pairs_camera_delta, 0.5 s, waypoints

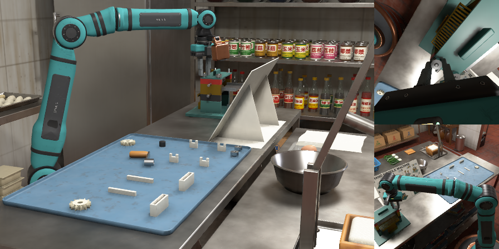R 73 -220 2113, 1 97 25, 85 -14 51, 25. Base. Camera 495, 0 -97 -25

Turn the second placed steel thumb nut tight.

position x=-2 y=-1 z=+1 rotation rx=+0.0 ry=+70.5 rz=+18.7 grip=-25 | base forward=+0 left=+0 turn_left=+0.0
